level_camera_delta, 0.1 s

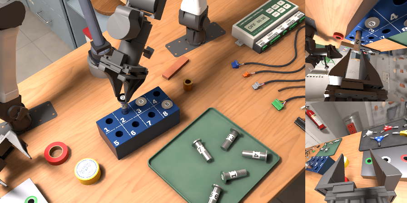R -365 780 426, 80 20 -56, -59 18 -78, 75. L -129 778 625, -40 71 -58, 83 1 -56, 29. Camera 907, -6 79 61, 100 7 0

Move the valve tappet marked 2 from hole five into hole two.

L500503500501500500490
